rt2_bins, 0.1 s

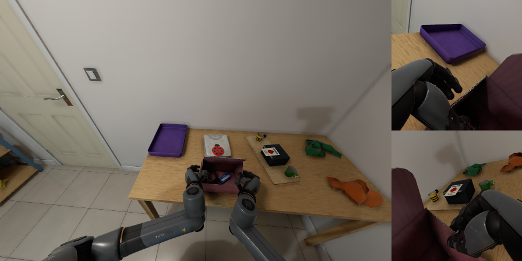R 477 -248 902, 84 14 -52, 18 -98 2, 0, tips 17 37 124, 24 53 125, 6 52 124, -13 41 59. L 500 -49 901, 56 -62 -55, -62 -76 22, 40, tips 17 -18 124, 26 -76 124, 6 -75 125, -15 -75 121. Base. Camera 135 -3 1485, 76 -3 -65, -4 -100 0

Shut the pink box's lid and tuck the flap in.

0 128 128 128 128 128 128 255 128 128 128 128 128 128 128 128 128 128 128 128 128 128 128 128 128 128 147 128 128 128 128 128 128 128 128 128 128 128 128 128 128 128
